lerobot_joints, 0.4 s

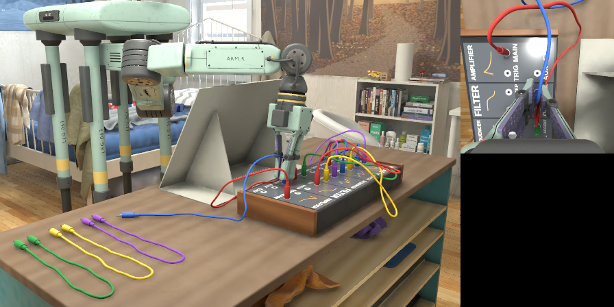R joints 50 111 -93 85 103 -94 124, 786 -107 81, 1 -17 -99, -100 1 -1, 10. Torso joints 605. Base. Camera 1338 -927 368, -64 73 -24, 76 65 0
{"j1.pos": 50.5, "j2.pos": 111.3, "j3.pos": -92.8, "j4.pos": 84.5, "j5.pos": 103.2, "j6.pos": -94.5, "j7.pos": 123.7, "grip.pos": 9, "t1.pos": 604.6, "forward.pos": 0.0, "left.pos": 0.0, "turn_left.pos": 0.0}

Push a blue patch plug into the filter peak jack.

{"j1.pos": 50.3, "j2.pos": 111.1, "j3.pos": -93.1, "j4.pos": 84.8, "j5.pos": 102.9, "j6.pos": -94.6, "j7.pos": 124.0, "grip.pos": 25, "t1.pos": 603.8, "forward.pos": 0.0, "left.pos": -0.1, "turn_left.pos": 0.0}
